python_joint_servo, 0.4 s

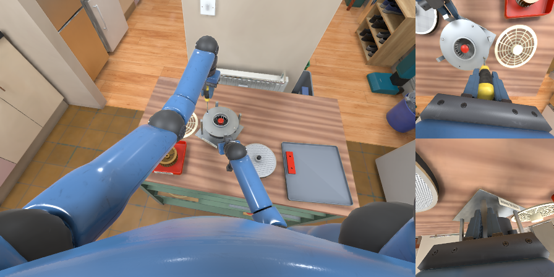R joints -18 -4 95 -6 -54 10, 525 -93 51, 59 10 -80, -16 99 0, 15. L joints -21 54 48 0 -101 0, 675 -10 247, 2 0 -100, 36 93 0, 27. Torso joints 845. Base. Head -1 61. Camera 97 -1 873, 49 -1 -87, -2 -100 0
right.servo_j([-0.311, -0.074, 1.652, -0.110, -0.939, 0.183])
right.gripper.move(0.015)
left.servo_j([-0.365, 0.934, 0.839, -0.005, -1.757, -0.008])
left.gripper.move(0.027)
torso.move(0.845)
base.move(0.000, 0.000, 0.000)
head.move(-0.019, 1.061)

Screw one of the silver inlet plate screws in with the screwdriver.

right.servo_j([-0.313, -0.072, 1.649, -0.111, -0.940, 0.185])
right.gripper.move(0.000)
left.servo_j([-0.364, 0.936, 0.817, -0.004, -1.737, -0.009])
left.gripper.move(0.000)
